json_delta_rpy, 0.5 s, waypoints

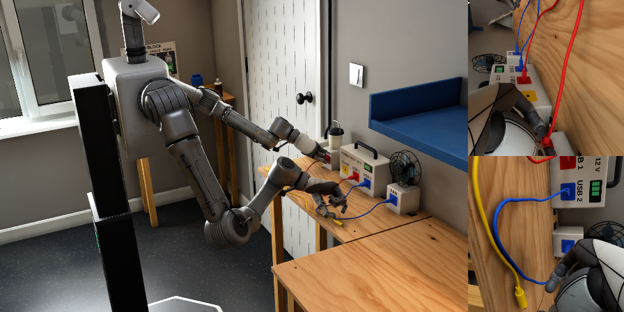R 569 -340 40, 15 -75 -64, 98 18 2, 14, tips 16 29 122, 18 72 124, 7 46 80, -11 43 71. L 760 64 41, 76 0 -64, 0 100 -1, 1, tips 18 -39 121, 19 -63 123, 7 -48 68, -11 -47 60. Camera -213 -1528 845, 32 87 -38, 93 -37 -7

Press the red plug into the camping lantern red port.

{"right": {"position": {"x": 2.3, "y": -0.9, "z": -1.6}, "rotation": {"roll": 0.0, "pitch": 0.1, "yaw": 0.0}, "grip": 0.14, "thumb": {"thumb_x": 0.3, "thumb_y": -0.1, "thumb_z": 0.0}, "index": {"index_x": 0.1, "index_y": 0.7, "index_z": -0.2}, "middle": {"middle_x": 0.0, "middle_y": 0.1, "middle_z": 0.2}, "ring": {"ring_x": 0.0, "ring_y": 0.0, "ring_z": 0.1}}, "left": {"position": {"x": 1.8, "y": -1.3, "z": 0.5}, "rotation": {"roll": 0.2, "pitch": -0.1, "yaw": -0.1}, "grip": 0.00, "thumb": {"thumb_x": 4.0, "thumb_y": -35.0, "thumb_z": -19.0}, "index": {"index_x": 6.9, "index_y": 31.4, "index_z": -22.8}, "middle": {"middle_x": 0.0, "middle_y": 0.0, "middle_z": -0.1}, "ring": {"ring_x": 0.0, "ring_y": -0.1, "ring_z": 0.0}}}
